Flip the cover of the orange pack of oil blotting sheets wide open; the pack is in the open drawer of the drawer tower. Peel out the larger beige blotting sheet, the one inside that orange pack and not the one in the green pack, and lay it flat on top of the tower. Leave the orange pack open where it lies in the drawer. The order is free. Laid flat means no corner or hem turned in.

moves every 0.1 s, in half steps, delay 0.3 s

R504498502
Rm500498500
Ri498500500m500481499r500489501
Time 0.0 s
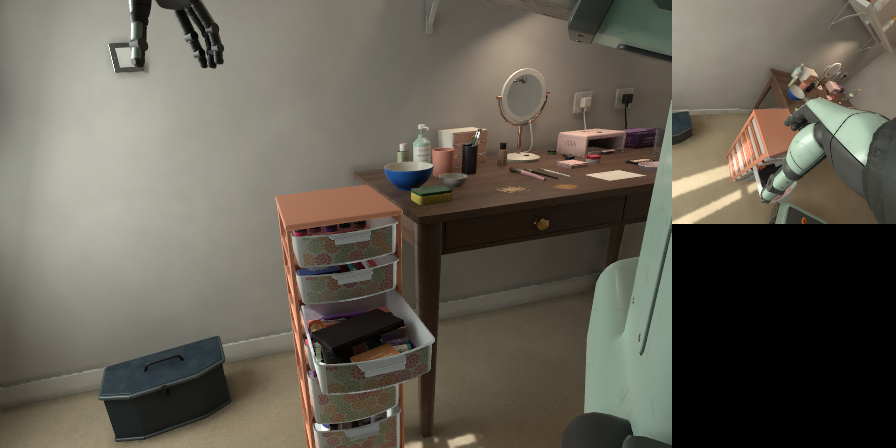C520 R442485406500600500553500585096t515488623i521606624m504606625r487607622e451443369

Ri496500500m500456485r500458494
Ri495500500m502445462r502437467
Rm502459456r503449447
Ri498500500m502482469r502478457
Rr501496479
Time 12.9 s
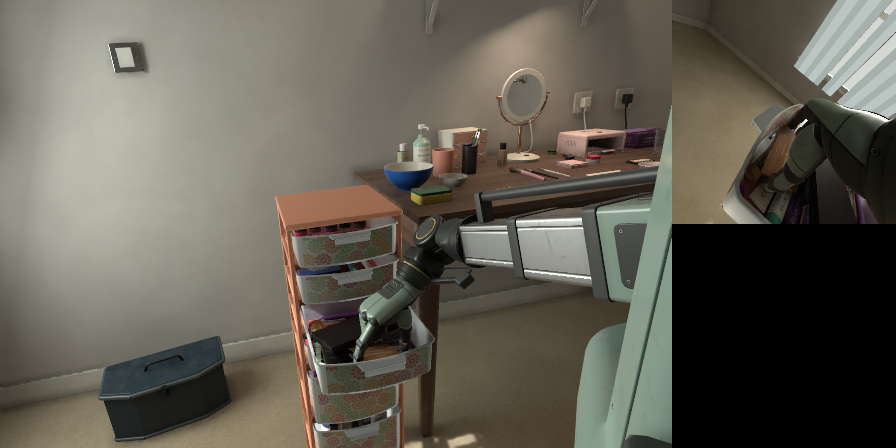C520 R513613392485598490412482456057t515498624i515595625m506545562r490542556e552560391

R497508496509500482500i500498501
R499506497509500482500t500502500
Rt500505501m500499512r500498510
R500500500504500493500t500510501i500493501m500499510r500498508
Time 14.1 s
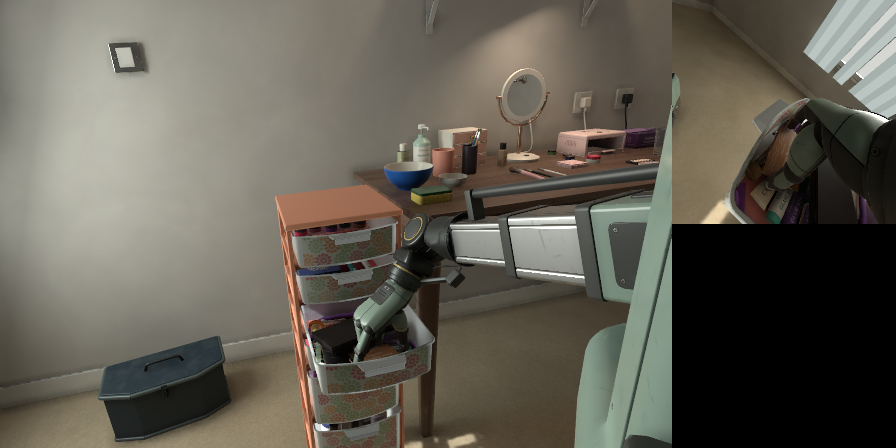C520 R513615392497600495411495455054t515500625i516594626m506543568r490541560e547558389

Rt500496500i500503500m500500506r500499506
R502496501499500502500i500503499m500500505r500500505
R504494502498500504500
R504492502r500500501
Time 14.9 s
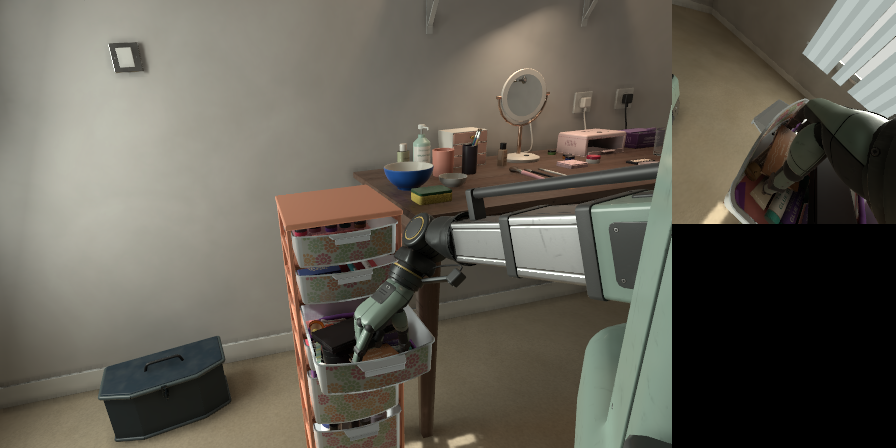C520 R513614392496600495411494455060t515496625i515598625m506543574r490540566e548558389

Ri500499500
Ri500499500
Rt500504500i500496500
R500498500
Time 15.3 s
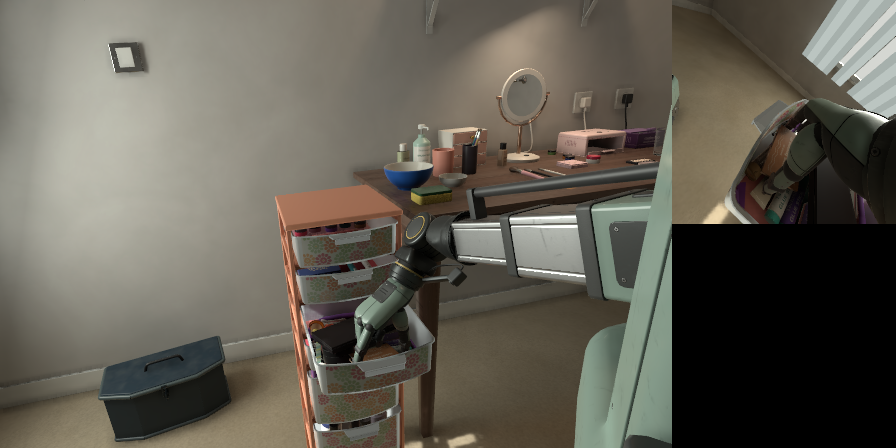C520 R513614392496600495411494455060t515496625i515598626m506543574r490540566e548558389

hold
Rt500505501i500494501
R502496501498500504500t501520501i501479501m500500497r500500497
R504494502496500507500t501534499i502466498
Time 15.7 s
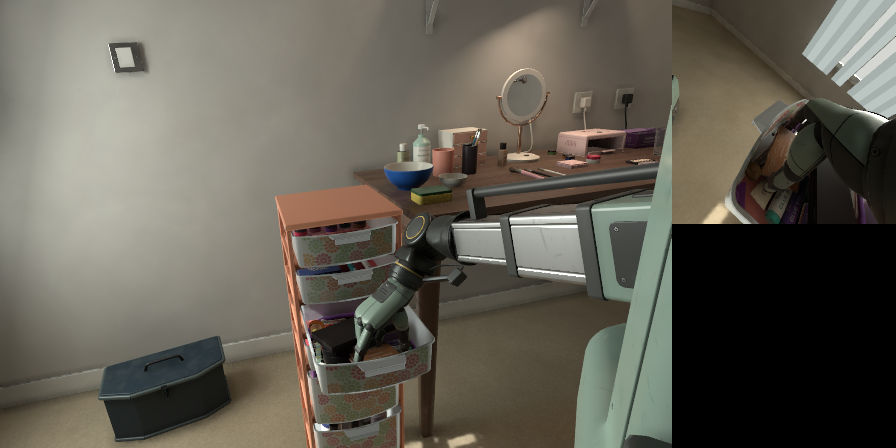C520 R513614392496600495411494455056t515498625i515595626m506543574r490540566e548558389

R507490504492500519500t501534499m500500497r500500497
R510488503488500527500t501533498m500500497r500500497
R511488506482502534500t501528499i501477499m500500497
R511494506481502535500t502520499i501485499m500500497r500500497
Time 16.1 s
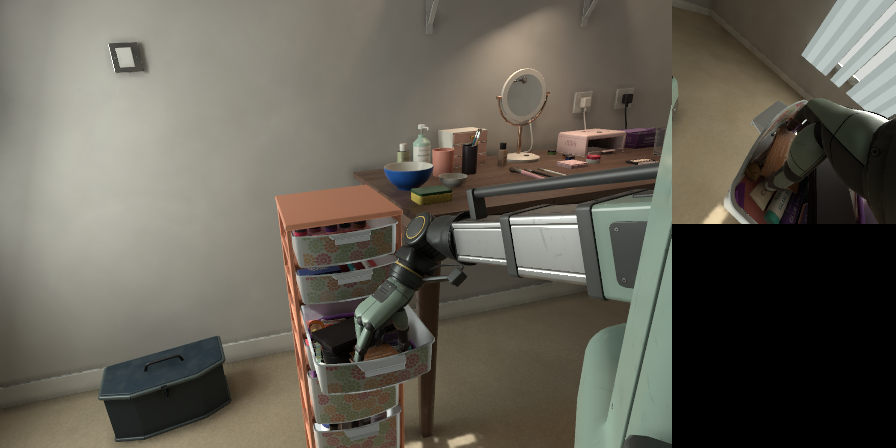C520 R513613392494600494411492455053t515499625i515591626m506543572r490540564e548558389

R507496504486502527500t502513499i500490499m500500497r500501497
Rt502509499i500494499m500500497
R502502501496500507500t502505499i500497499m500500497r500501497
Rt501504500i500498500m500501498r500501498
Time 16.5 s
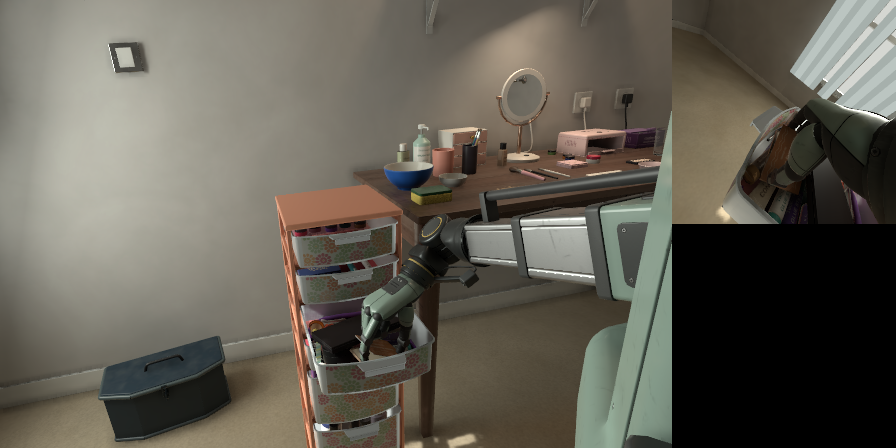C520 R514611393478597486413474457042t514506625i516583626m506543568r490540561e555561393

Rt501502500i500499500r500501500
Rt501504500i500497500m500500502r500500502
Rt501503500i500498500m500500503r500500503
R501500498500500500500t500502500m500500504r500499503
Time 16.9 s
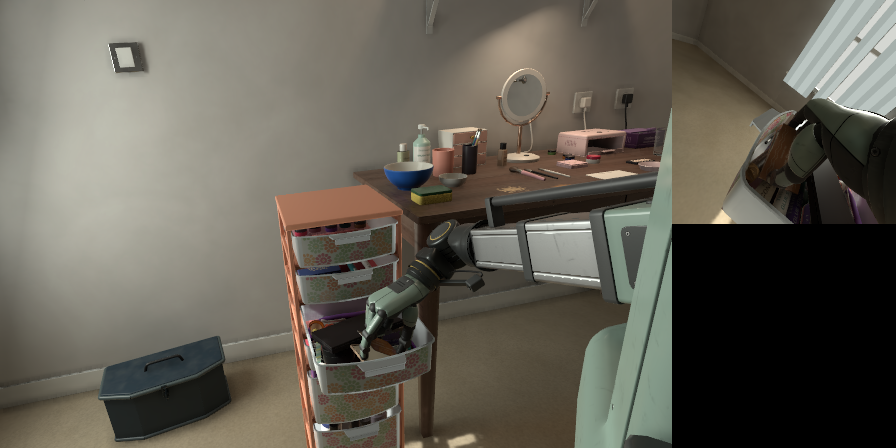C520 R514611393472594483415467458043t515507624i516584626m506544565r490541557e558563394

R504494500506500489500t500500501i499501500m500500503r500499503
R510486503510498476500t500494500i499507500m500499505r500499504
R514474507517498464500t501490500i500512500m500500505r500499505
R516466513521498459500t500490499i500511499m500500505
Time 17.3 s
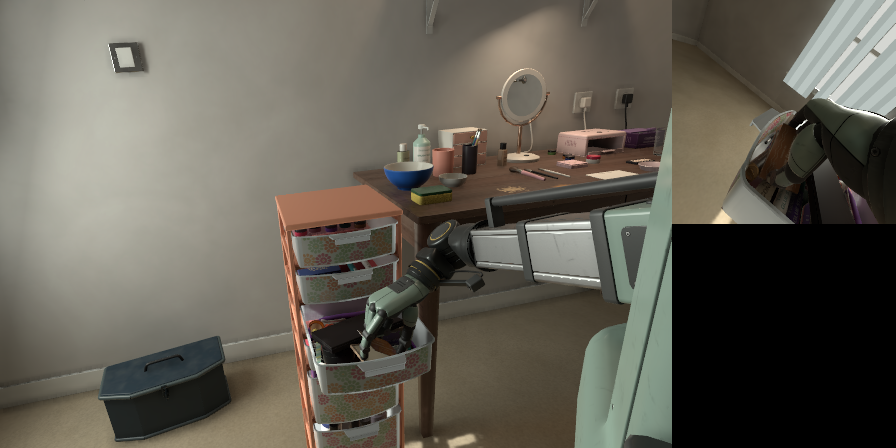C520 R514611393472594483415467458043t515507624i516585626m506544567r490541560e558563394

R515456515522498458500
R518452518521498459500m500500501
R520450522519498465500t500499500i500501500
R527452526514498473500
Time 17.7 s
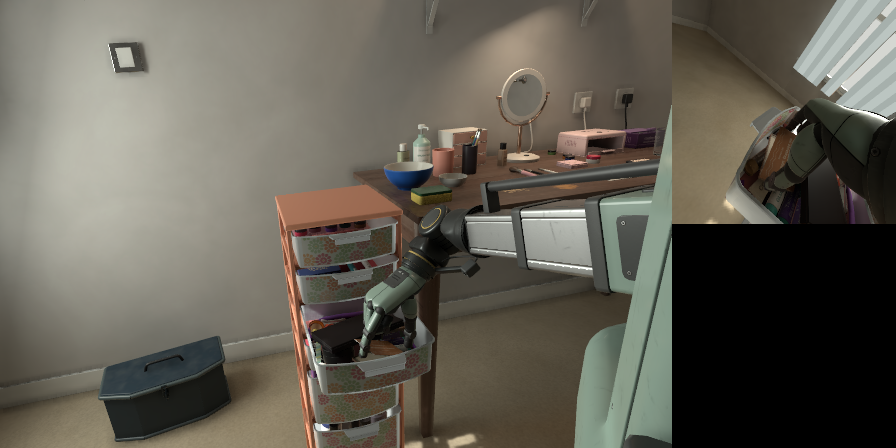C520 R516608394488599491412485456057t515498625i515596626m506544573r490540565e553555392

R533458528508498484500
R541464530
R549472532501500498500
R555480533499500502500
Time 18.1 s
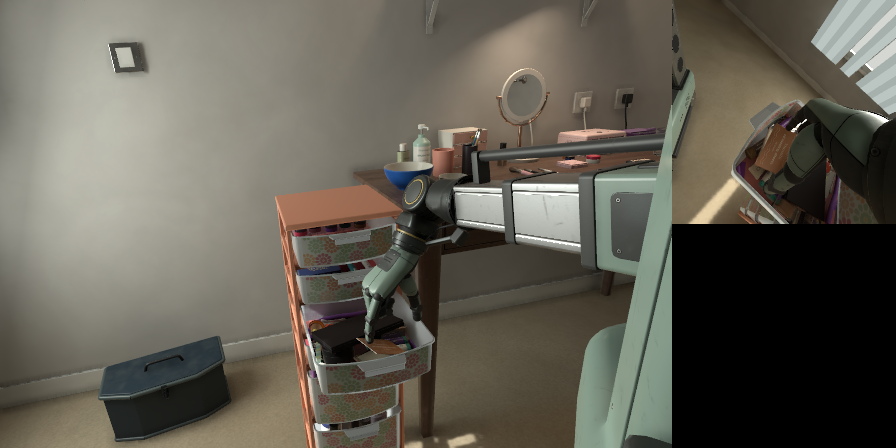C520 R520600398510600502412509454061t515495624i515598625m506544574r490540566e548543391

R557490533497502505500
R558502531495500509500
R556510527494500511500
R552516525494500511500
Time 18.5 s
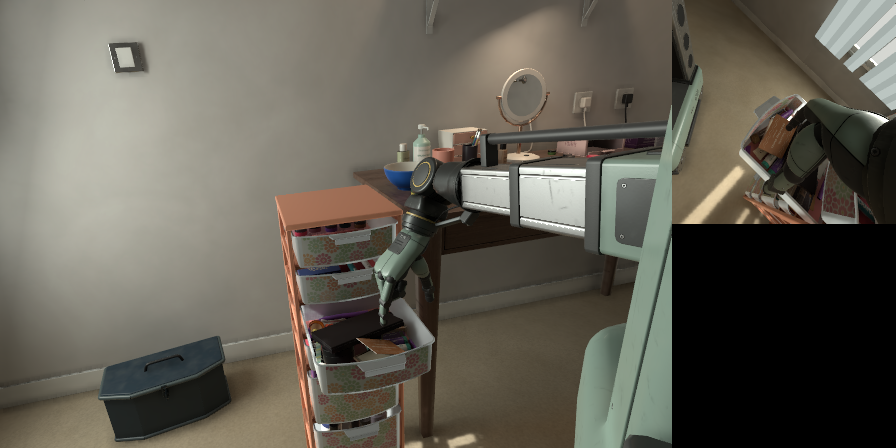C520 R527595403512599503412513454061t515495624i515598625m506544574r490540566e553538395

R545520522495502509500
R538520518496502507500
R526516511
R515508506
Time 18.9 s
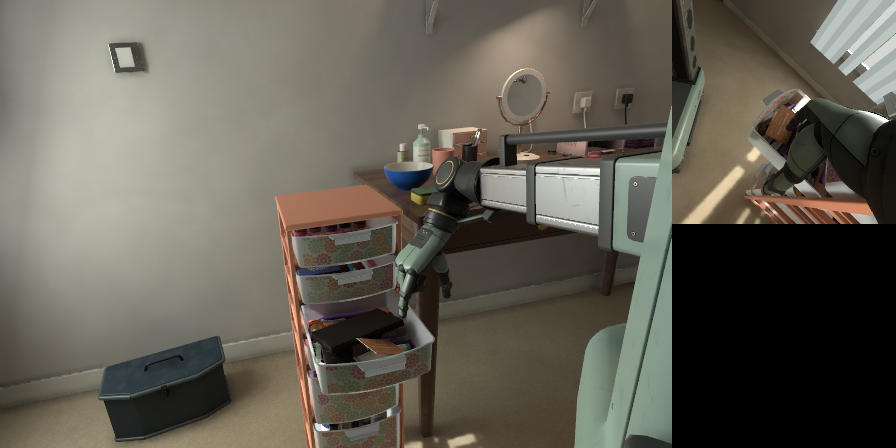C520 R536596408507600500411506454061t515495624i515598625m506544574r490540566e562540400

hold
hold
hold
R473498483499500502500
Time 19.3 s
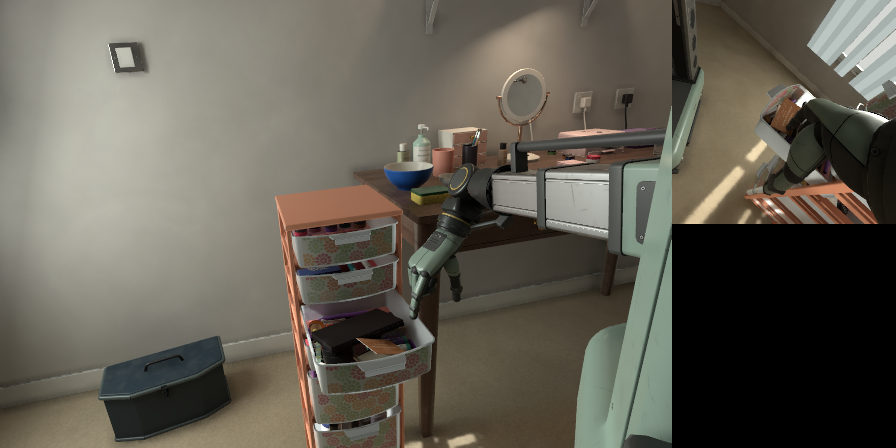C520 R541599410504600499411503455061t515495624i515598625m506544574r490540566e568544403

R444498468498500504500
R418500454495500509500
R408500452493500512500
R408502452492500519500
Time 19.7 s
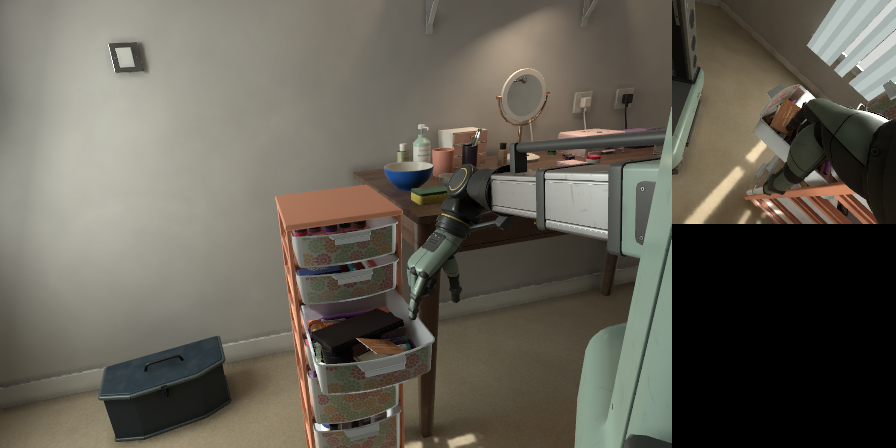C520 R539599409504600499411502455061t515495624i515598625m506544574r490540566e567544402

R416508453492502520500
R436526462491502522500
R458544473489502521500
R476554485491500518500
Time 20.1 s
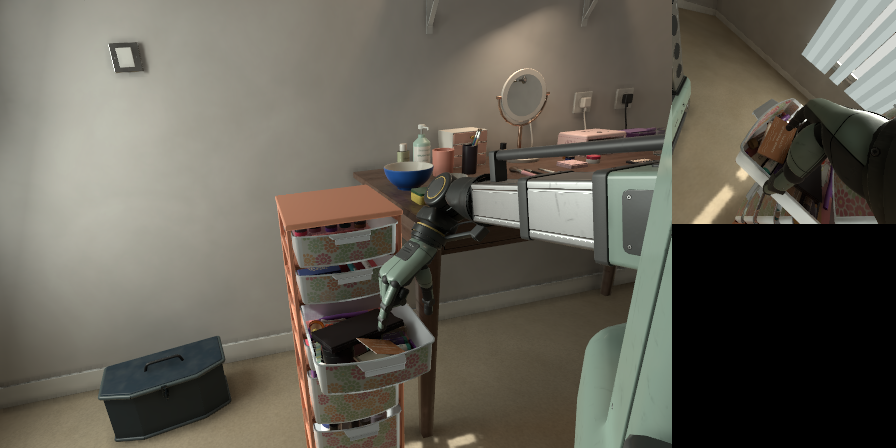C520 R523600401497600495411495455061t515495624i515598625m506544574r490540566e557545397

R489556490493500512500
R493542492
R491526491
R487512486
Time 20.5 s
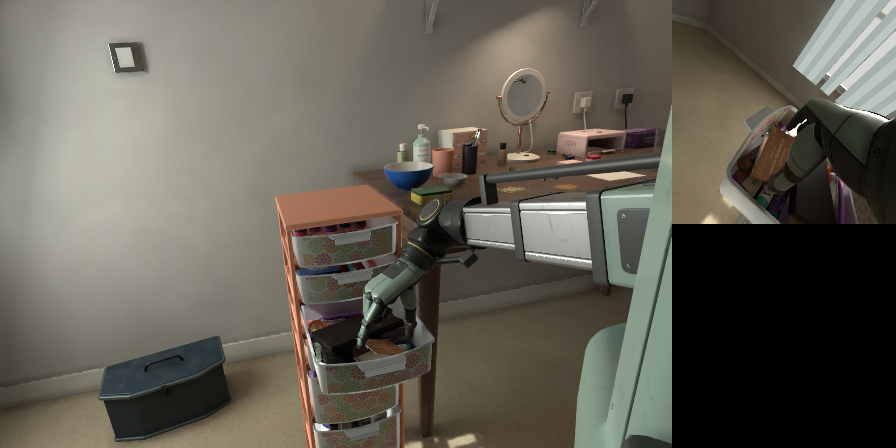C520 R516607397486598490412483456061t515495624i515598625m506544574r490540566e554554395

R484504483
R488500485
hold
hold
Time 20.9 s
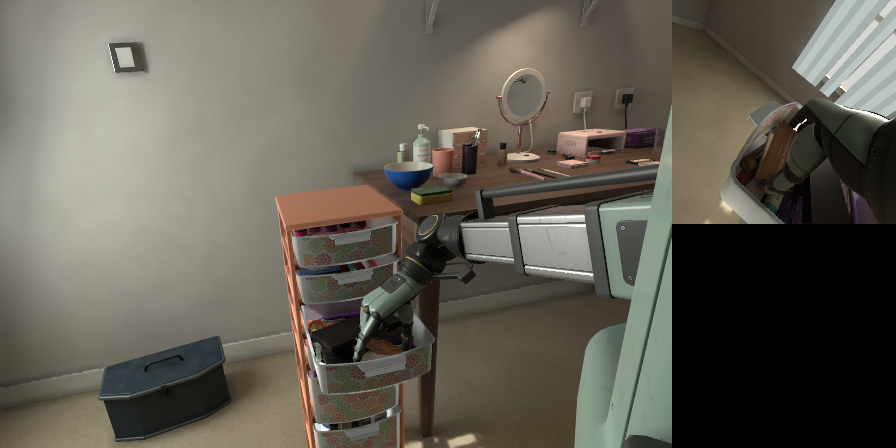C520 R513612395484598489412481456061t515495624i515598625m506544574r490540566e553560394

hold
hold
R500490500507500486500
R499484502515498472500
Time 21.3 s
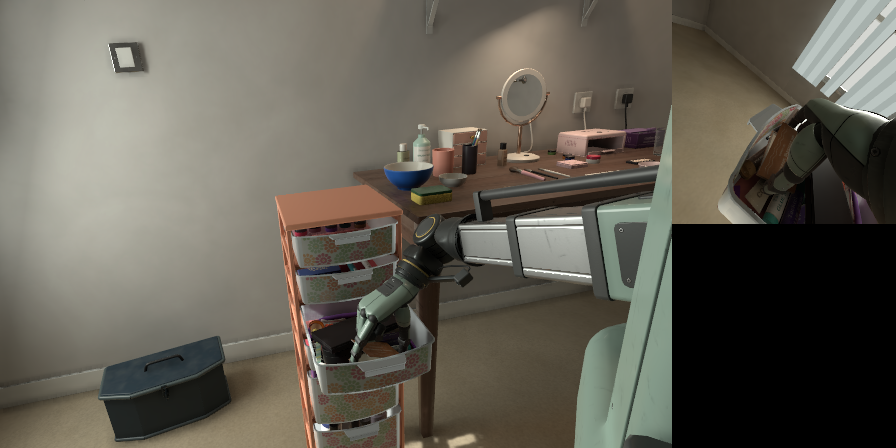C520 R512612393484598489412481456061t515495624i515598625m506544574r490540566e552560392

R497480501521498461500
R497478501522498458500
R496478503523498456500
R495478504523498456500
R496478507523498456500
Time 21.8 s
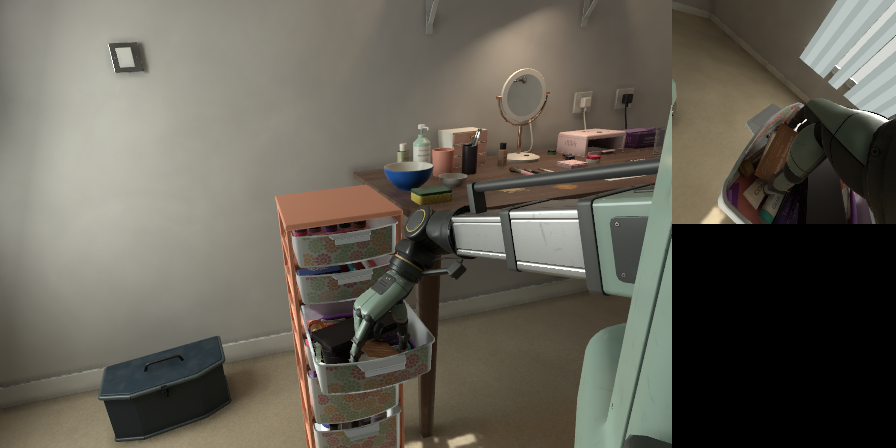C520 R512610394496600495411494455061t515495624i515598625m506544574r490540566e547555390

R497476505523498456500
R497474505523496456500
R498474504523496456500
R502472505520498463500
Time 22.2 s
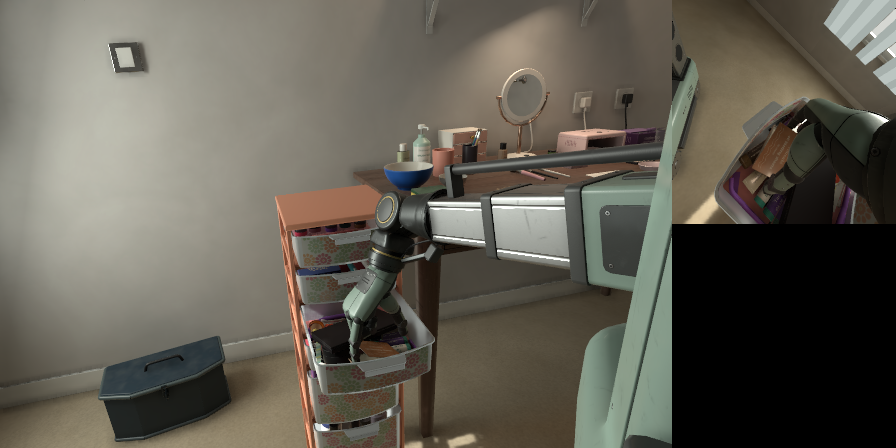C520 R512607395522597508414523455061t515495624i515598625m506544574r490540566e536546385

R508470506515498472500
R515470510507500486500
R522468514500500500500
R531468519494500511500
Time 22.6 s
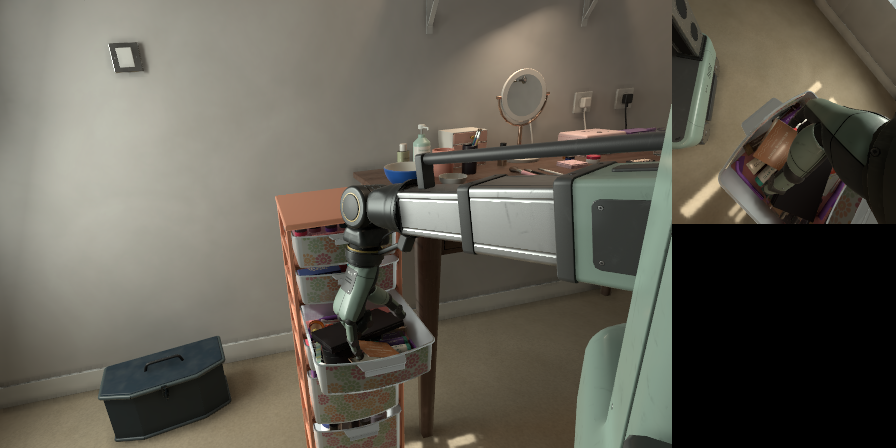C520 R513603396545587521424550458061t515495624i515598625m506544574r490540566e524541381

R539468521491500518500
R548470525488502523500
R554472531485502528500
R562480533483502532500
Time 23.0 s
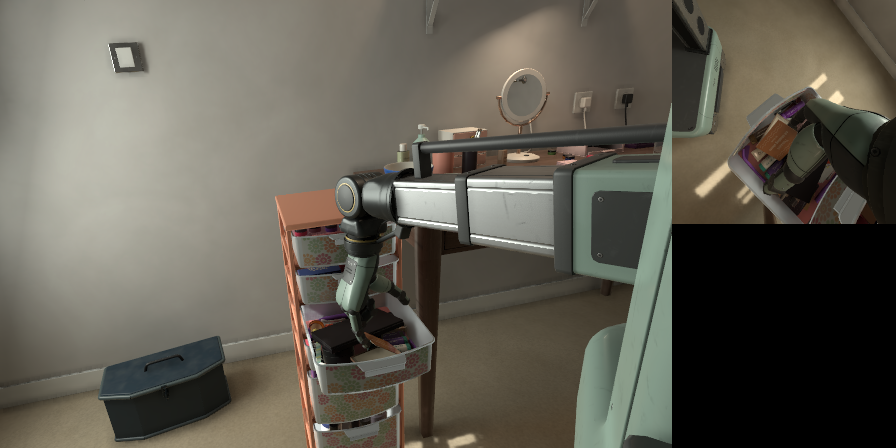C520 R516598398548584523426553459061t515495624i515598625m506544574r490540566e525537381

R567490535481502535500
R572502536483502536500
R573514536483502536500
R568522534482502534500
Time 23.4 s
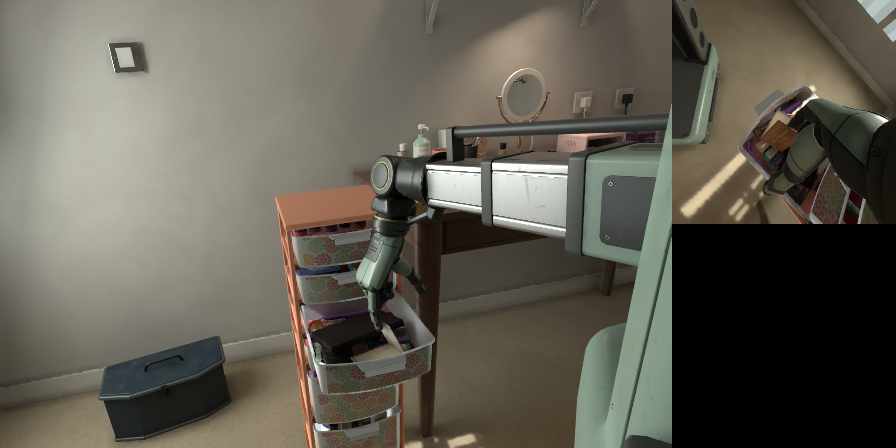C520 R524593402535592515419538456061t515495624i515598625m506544574r490540566e539534388

R559528529484502530500
R547528522488502523500
R536526517492502516500
R524516510
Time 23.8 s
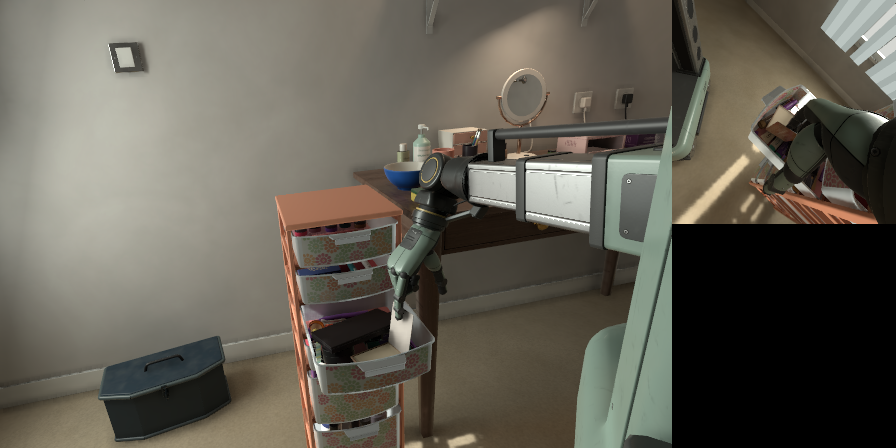C520 R535595408515599505412516454061t515495624i515598625m506544574r490540566e557538398

R513508505
hold
hold
hold
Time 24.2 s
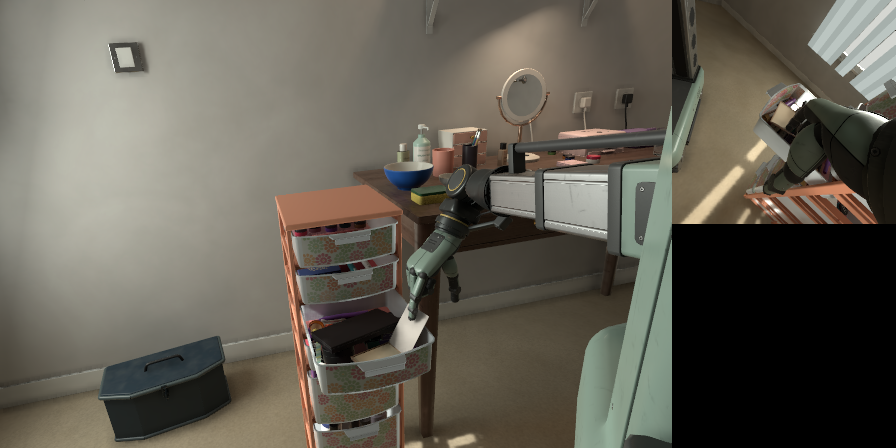C520 R541600411504600499411503455061t515495624i515598625m506544574r490540566e567544403

R504506502
R505512503
R498502499499500502500
R485484494498500504500
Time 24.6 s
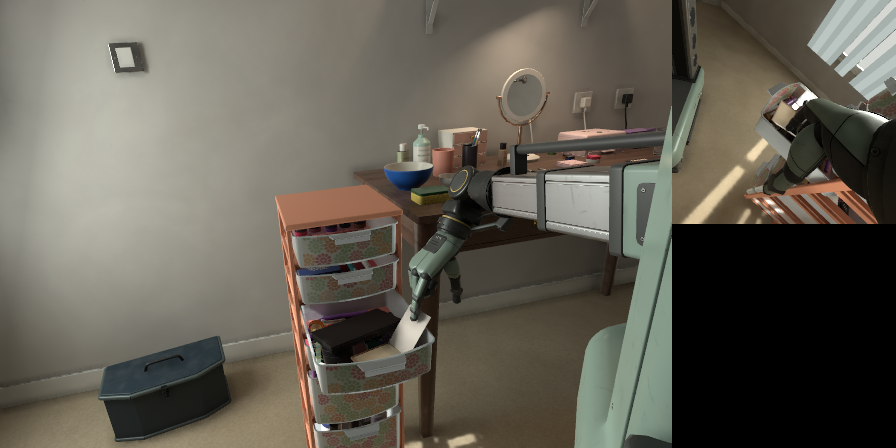C520 R541600411504600499411503455061t515495624i515598625m506544574r490540566e568545403

R467462485497500505500
R457452479497500505500
R465462481
R481478490
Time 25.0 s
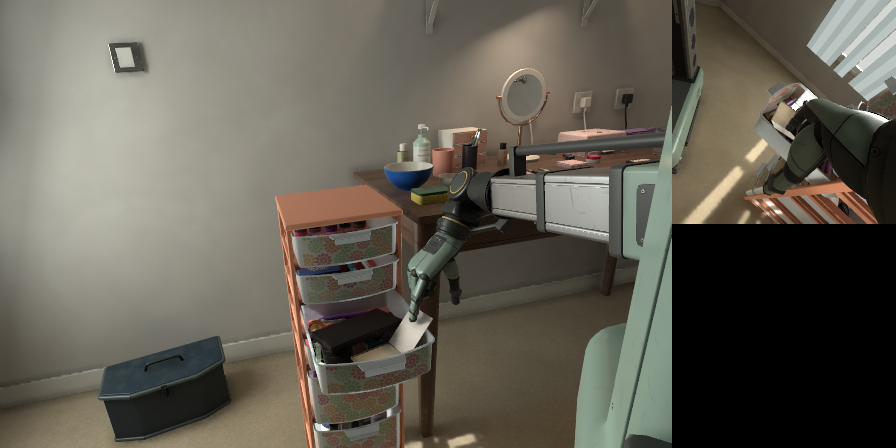C520 R540600411503600498411502455061t515495624i515598625m506544574r490540566e568545404

hold
hold
hold
hold
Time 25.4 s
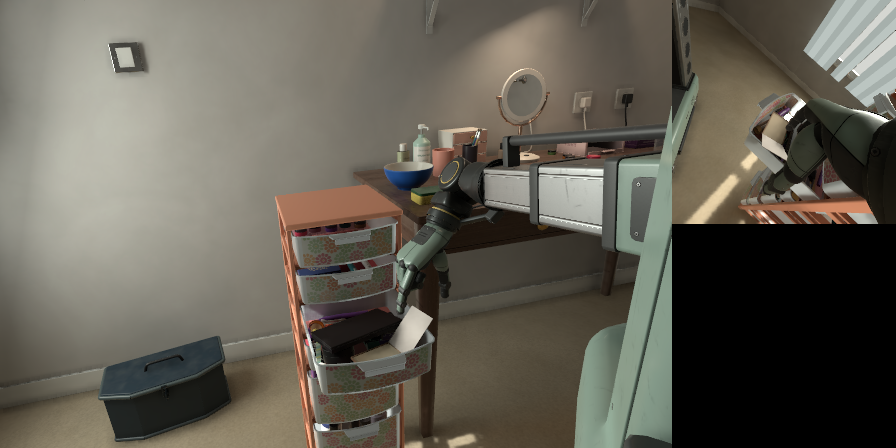C520 R534595408501600497411500455061t515495624i515598625m506544574r490540566e564541401

Rt500499500i501501500m500500504
Rt500497500i504504500m499505522
Rt500494499i507506499m498528543
Rt500494499i507506499m498551544
Ri505504499m499555526
Rm503537508
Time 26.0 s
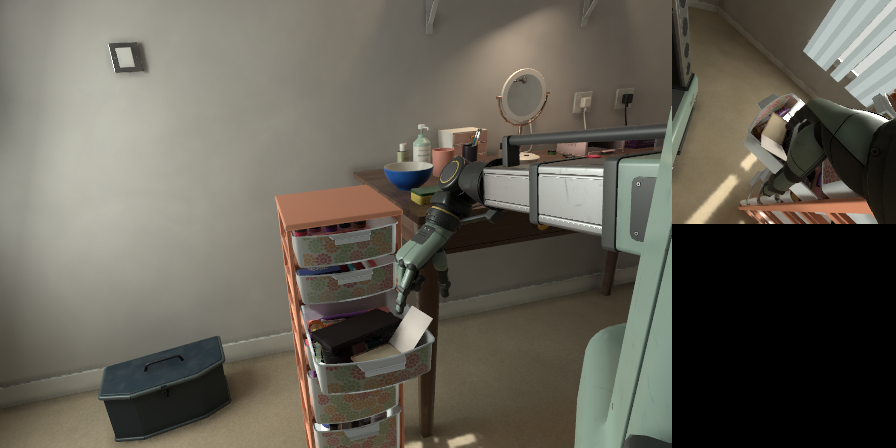C520 R534595408501600497411500455065t515493624i517601625m506545589r490540566e563540401

Ri501500500m502517500
hold
R497498496501500498500
R475502482507500488500
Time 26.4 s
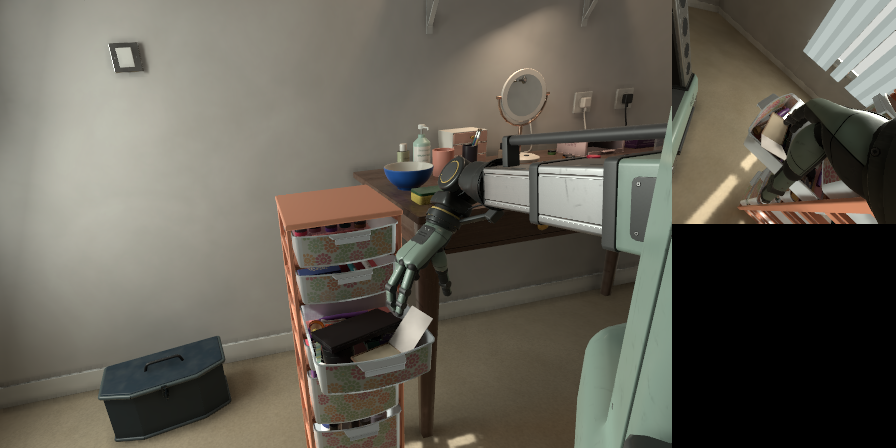C520 R534595408501600497411500455096t515488623i524606624m505603626r490540566e563540401

R450506467514498473500
R432516453520498463500
R427528450521496459500
R434540454522498462500
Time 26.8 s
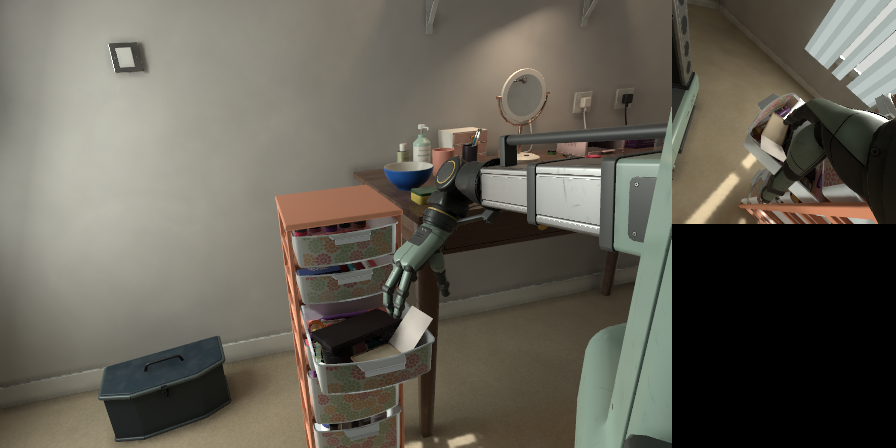C520 R532595407505600499411504455096t515488623i524606624m506606625r490540566e562540400

R444546461519498467500
R460544472515498476500
R474536482508498484500
R487526491505500491500
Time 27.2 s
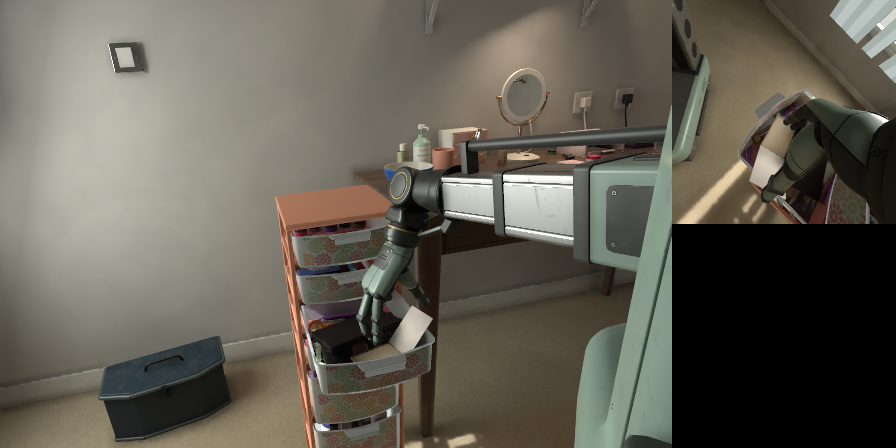C520 R521600399527596511415529455096t515488623i524606624m506606625r490540566e543539389

R494516495502500496500
R494510495498500504500
R492506494494500511500
R492506494491500518500
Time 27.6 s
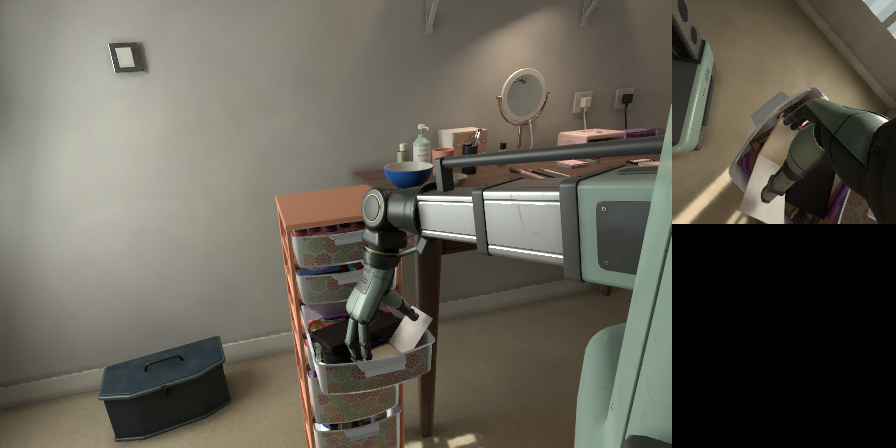C520 R517606397537592516419540457096t515488623i524606624m506606625r490540566e533544383

R494508495490502519500
R495506497492502516500
R498502499
hold
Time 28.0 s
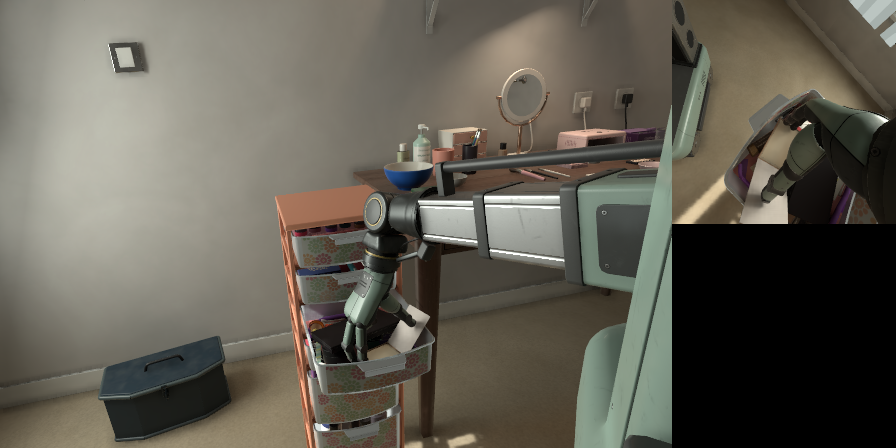C520 R515608395531594513417534455096t515488623i524606624m506606625r490540566e533545383

Rm501501500
Rm500501500
hold
hold
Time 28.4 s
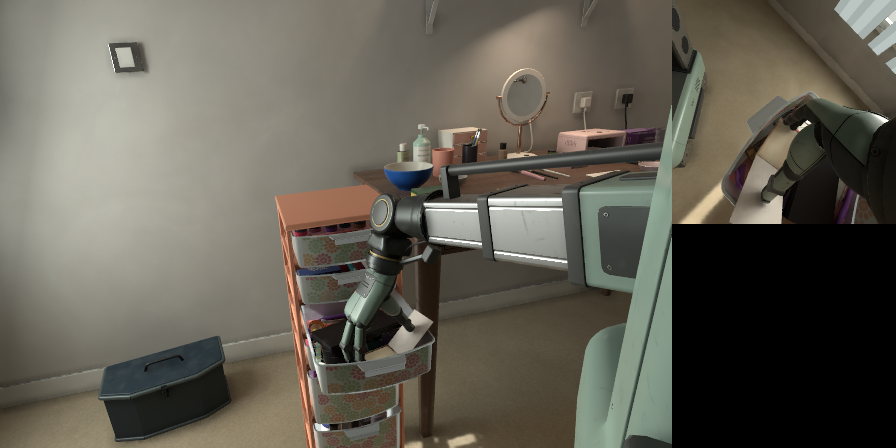C520 R514609395526596510415528455096t515488623i524606624m506606625r490540566e536547384

R502492501t500503501i500493501m500497500
R502486501t500506501i500489501m500493500
R500484500497500505500t500509501i500488501m500490500
R496488498495502509500t500510500i500489500m500489500
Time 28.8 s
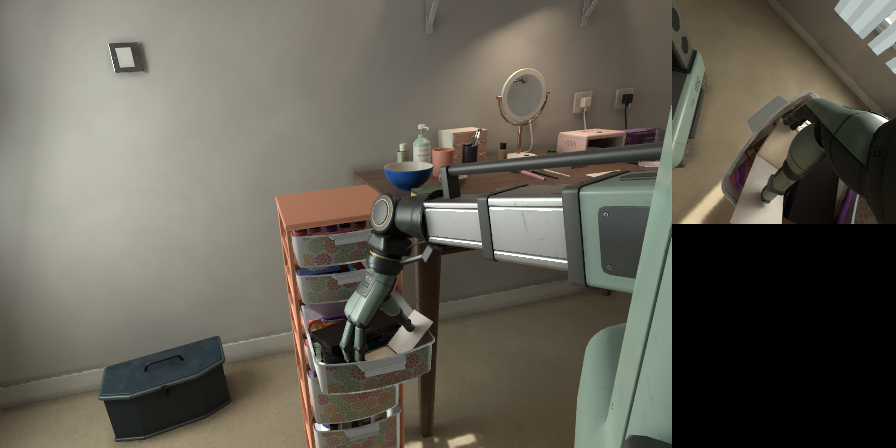C520 R514609395526596510415528455096t515488623i524606624m506606625r490540566e536547384

R495494497495504513500t500510500i500490500m500489500
R494498499495504513500t500511500i500489500m500489500
R494500499494504515500t500511500i500494500m500489500
R494502499493504514500t500511500i500495500m500489500
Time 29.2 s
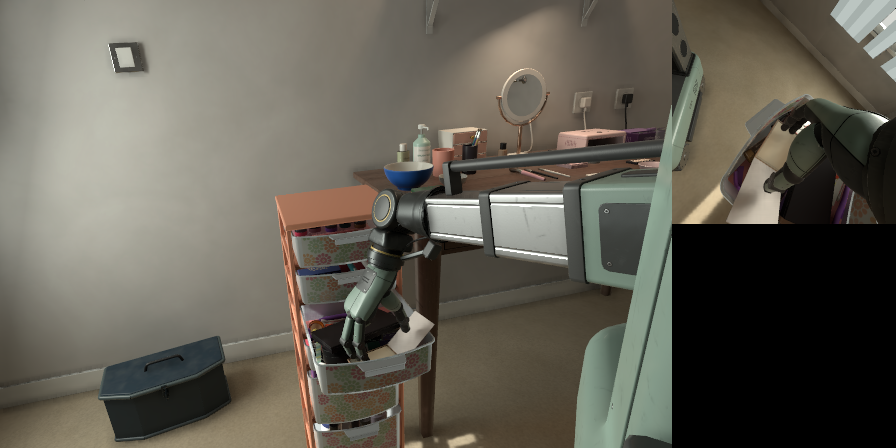C520 R514607395523597509414525455078t515499624i524590625m506594625r490540566e536546385

R494502499493504514500t500504500i500496500m500495500
R494504499493504514500t500503500m500496500
R495504497493504514500t501505500i500497500m500497499
R496506498493504514500t501520497i499491499m500489498r500501498
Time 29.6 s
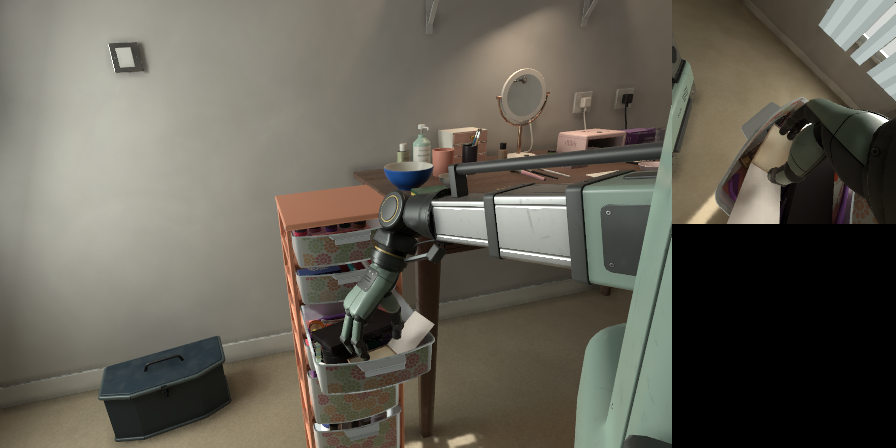C520 R512607394516599505411516457054t515512624i524581625m506581625r490540566e539547386

R498508499493504514500t500501500i500499500m501500500r500500501
R498508499494504515500i500502500m500503501r500500501
R498508499494504515500
R500508500495504513500
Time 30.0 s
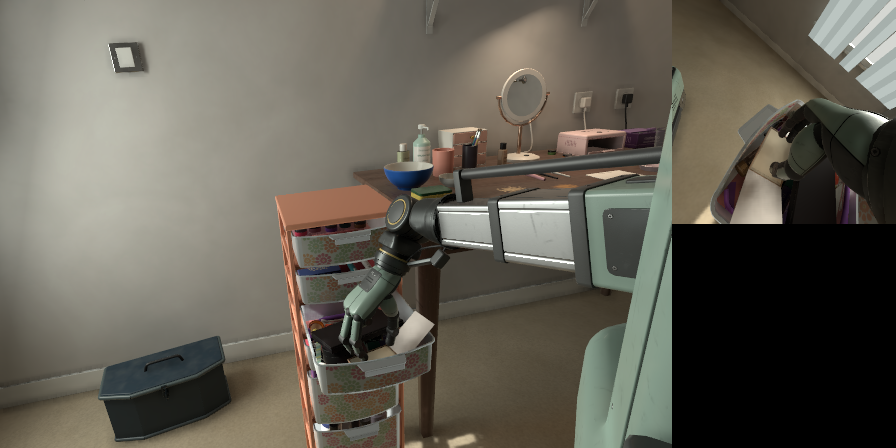C520 R511608394508600500409507458035t516524623i523574625m506573624r490541565e541549387

R502506501495504509500t500499500
hold
hold
hold
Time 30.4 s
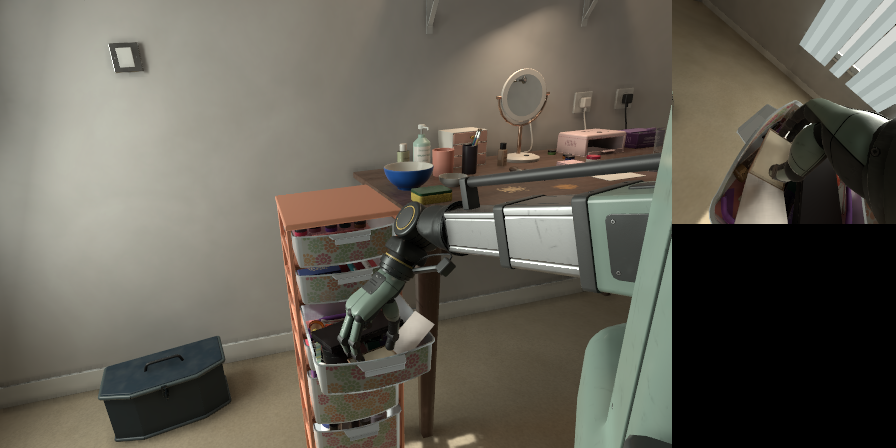C520 R510610394500600497408499460048t515515624i523578625m506578626r490540566e544553388

R502504501496500498500
R501512503494500495500
R501516503
R500514500
hold
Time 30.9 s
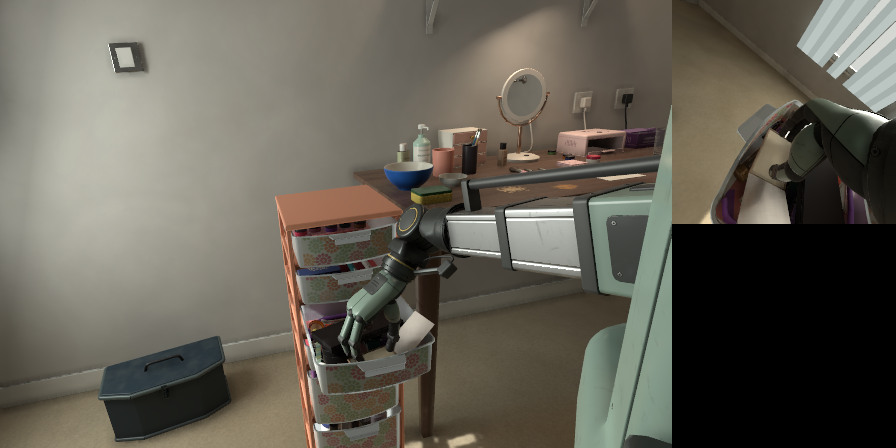C520 R510611394499600496408497461048t515515624i523578625m506578626r490540566e545554388

hold
hold
Rt500502500i500498500m500498500
Rt500505500i500495500m500495500
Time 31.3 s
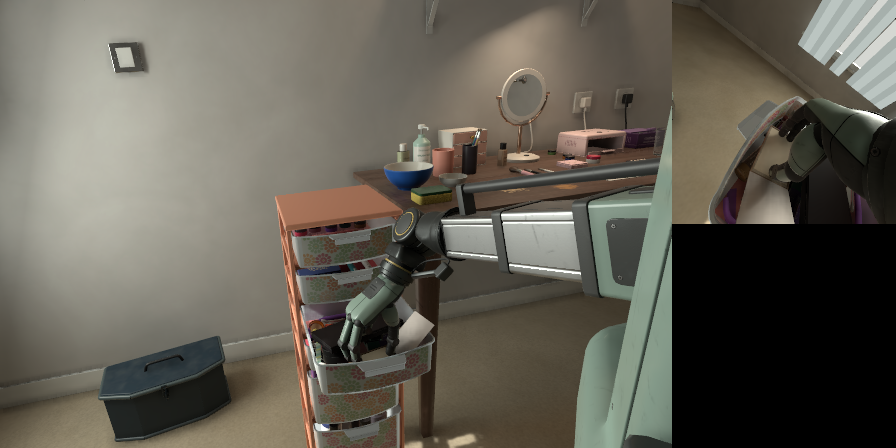C520 R510613394501600494408498461048t515515624i523578625m506578625r490540566e544556390

Rt500509500i500492500m500491500
Rt500512500i500490500m500489500
Rt501507499i500497500m500497499
Rt502523494i499490497m500490496r500500497
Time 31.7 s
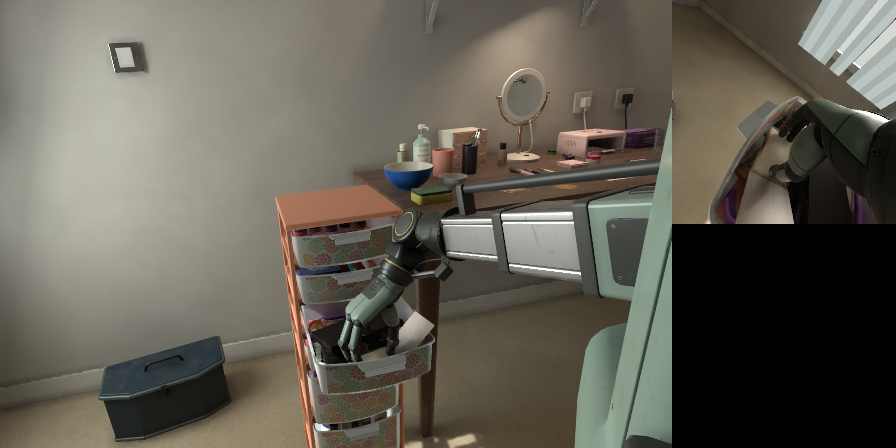C520 R510613394501600494408499461046t515515624i523576625m506577625r490540566e544556390

Rt503535487i498483495m499484494
Rt503534486i498482495m499483494r500500497
Rt502520491i499488496m500489496r500500497
Rt501510497i499492498m500494499r500500497
